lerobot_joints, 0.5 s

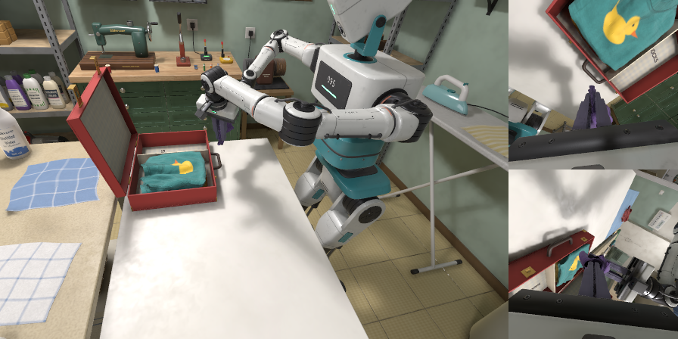R joints 95 79 -117 127 151 -7 171, 458 -136 180, 52 78 -34, -15 48 87, 2. L joints 93 4 -90 67 -72 78 117, 484 -97 154, -12 -33 -94, 83 -55 9, 10. Torso joints 345. Base. Camera 618 729 681, -24 -74 -63, -96 26 7
{"right_j1.pos": 94.7, "right_j2.pos": 79.2, "right_j3.pos": -116.9, "right_j4.pos": 126.9, "right_j5.pos": 150.9, "right_j6.pos": -6.8, "right_j7.pos": 170.8, "right_grip.pos": 2, "left_j1.pos": 93.5, "left_j2.pos": 4.5, "left_j3.pos": -90.2, "left_j4.pos": 67.4, "left_j5.pos": -71.7, "left_j6.pos": 77.6, "left_j7.pos": 116.9, "left_grip.pos": 8, "t1.pos": 344.6, "forward.pos": 0.0, "left.pos": 0.0, "turn_left.pos": 0.0}

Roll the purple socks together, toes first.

{"right_j1.pos": 94.7, "right_j2.pos": 78.9, "right_j3.pos": -117.1, "right_j4.pos": 127.2, "right_j5.pos": 150.8, "right_j6.pos": -6.2, "right_j7.pos": 170.8, "right_grip.pos": 0, "left_j1.pos": 93.5, "left_j2.pos": 4.5, "left_j3.pos": -90.2, "left_j4.pos": 67.3, "left_j5.pos": -71.7, "left_j6.pos": 77.6, "left_j7.pos": 116.9, "left_grip.pos": 6, "t1.pos": 344.6, "forward.pos": 0.0, "left.pos": 0.0, "turn_left.pos": 0.0}
